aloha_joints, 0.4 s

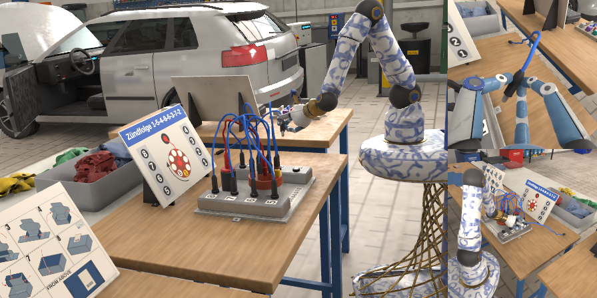R joints -23 20 0 135 88 -57 87, 495 -46 1006, 56 -68 -48, -83 -41 -38, 8, tips 0 -26 144, 4 1 146, -6 1 146. Torso joints 542. Base. Camera 549 1780 1496, 10 -95 -30, -99 -8 -9
[-0.399, 0.356, 0.001, 2.353, 1.538, -1.004, 1.524, 0.06, 0.000, -0.026, 0.144, 0.004, 0.001, 0.146, -0.006, 0.001, 0.146, 0.542, 0.000, 0.000, 0.000]

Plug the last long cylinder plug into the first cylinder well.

[-0.662, 0.640, 0.146, 2.146, 1.826, -1.508, 1.292, 0.19, 0.000, -0.005, 0.134, -0.027, -0.015, 0.118, 0.026, -0.015, 0.118, 0.542, 0.000, 0.000, 0.000]
